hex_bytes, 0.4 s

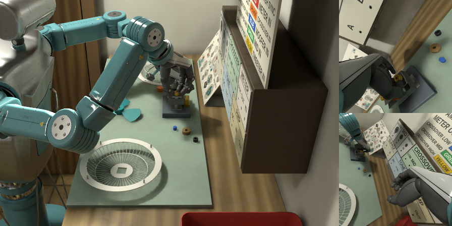R 21 533 930, 0 100 0, 79 0 62, 24, tips 15 28 124, 24 66 125, 6 66 126. L 43 769 1322, -1 97 24, -100 -1 -1, 15, tips 21 -24 108, 18 -66 108, 6 -43 74. Base. Camera 1671, 0 54 84, 100 -1 0

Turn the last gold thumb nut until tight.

800800800800800800C068008008008008008008008008008649267EE800800800E317F67EE8038008008008008008008048017FF
